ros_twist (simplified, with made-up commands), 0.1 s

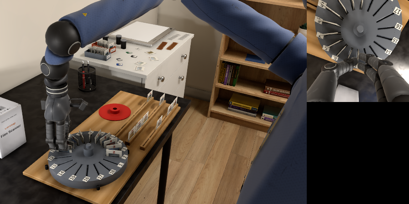R 711 226 74, -1 2 -100, -50 86 2, 0, tips 0 -10 176, 15 9 178, -15 9 178. Camera 64 755 700, 45 -74 -50, -83 -55 7

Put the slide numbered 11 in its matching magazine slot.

twist: {linear: {x: 0.000, y: 0.000, z: 0.000}, angular: {x: 0.00, y: 0.00, z: 0.00}}
gripper: {position: 0.000}
thumb: {thumb_x: 0.000, thumb_y: -0.034, thumb_z: 0.018}
index: {index_x: 0.000, index_y: 0.011, index_z: 0.008}
middle: {middle_x: 0.000, middle_y: 0.028, middle_z: 0.010}
